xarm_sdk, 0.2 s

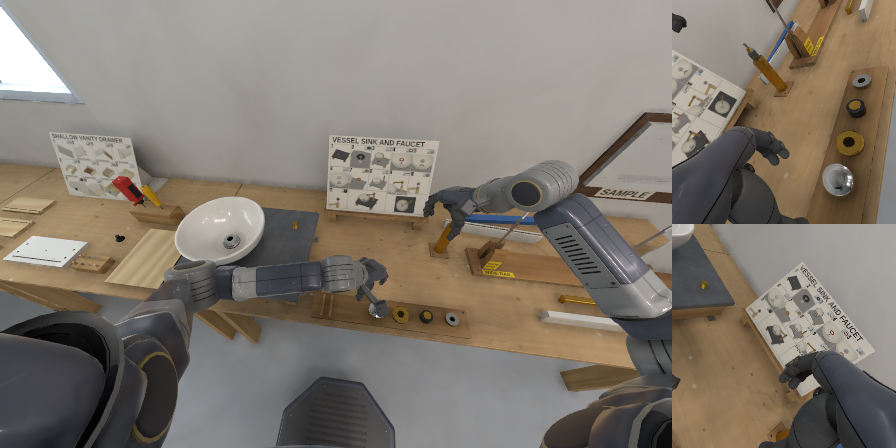R 518 -208 1103, 0 0 -100, 88 48 0, 70, tips 15 4 125, 23 89 126, 6 89 125, -10 40 66, -21 39 60. L 405 -54 919, -1 0 -100, -75 66 0, 69, tips 15 -5 124, 24 -89 126, 6 -89 125, -10 -40 66, -22 -39 60. Base. Camera 111 9 1540, 65 8 -76, 13 -99 0
right.set_servo_cartesian([517.6, -207.9, 1103.3, -179.9, -0.2, 118.5])
right.set_gripper_position(618)
right.move_thumb(15.1, 4.4, 124.6)
right.move_index(23.4, 89.1, 125.7)
right.move_middle(6.3, 89.3, 125.0)
right.move_ring(-9.9, 40.1, 66.3)
right.move_little(-21.3, 39.3, 59.7)
left.set_servo_cartesian([405.2, -53.7, 918.6, 179.7, -0.2, -131.0])
left.set_gripper_position(614)
left.move_thumb(14.9, -4.6, 124.3)
left.move_index(24.2, -88.9, 125.7)
left.move_middle(6.0, -89.1, 125.2)
left.move_ring(-9.8, -40.4, 65.9)
left.move_little(-21.5, -38.9, 59.6)
base.move(0.0, 0.0, 0.0)

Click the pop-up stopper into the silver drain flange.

right.set_servo_cartesian([517.6, -207.9, 1103.0, -179.9, -0.2, 118.5])
right.move_thumb(15.2, 4.2, 124.5)
right.move_index(23.4, 89.3, 125.7)
right.move_middle(6.2, 89.4, 125.0)
right.move_ring(-9.9, 40.1, 66.4)
right.move_little(-21.0, 39.5, 59.8)
left.set_servo_cartesian([400.3, -75.5, 893.0, 179.8, 0.0, -122.8])
left.set_gripper_position(617)
left.move_thumb(14.6, -4.4, 124.2)
left.move_index(24.1, -89.1, 125.7)
left.move_middle(5.9, -89.3, 125.2)
left.move_ring(-9.8, -40.4, 66.0)
left.move_little(-21.3, -38.8, 59.2)
base.move(0.0, -0.1, 0.0)
